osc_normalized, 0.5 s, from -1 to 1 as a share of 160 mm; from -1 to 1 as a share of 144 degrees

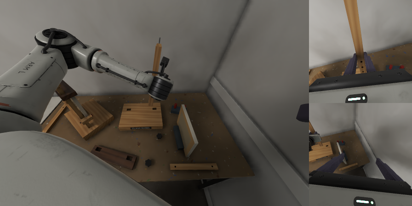R 315 -180 1242, 64 0 -77, 0 -100 0, 128. L 564 254 1034, 74 47 -49, 46 -88 -15, 27. Base. Head 27 45. Camera 143 37 1347, 63 32 -71, 45 -89 0

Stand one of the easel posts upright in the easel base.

[0.000, 0.000, 0.000, 0.000, 0.000, 0.000, -1.00, 0.035, -0.024, -0.418, -0.002, -0.104, 0.005, 1.00, 0.000, 0.000, 0.000, 0.000, 0.000]
